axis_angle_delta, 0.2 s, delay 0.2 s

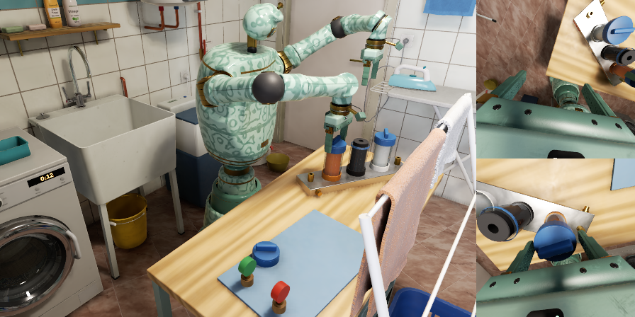R 491 -87 1012, 0 0 -100, -15 -99 0, 85. L 484 246 1168, 0 0 -100, 0 -100 0, 110. Base. Camera 836 -1160 1539, -51 72 -47, 82 58 -1

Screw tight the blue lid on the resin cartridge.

right position: 0.0 0.0 0.0; rotation: -0.16 0.08 0.98 0.5; gripper: 6.5
left position: 0.0 0.0 0.0
base: 0.0 0.0 0.0
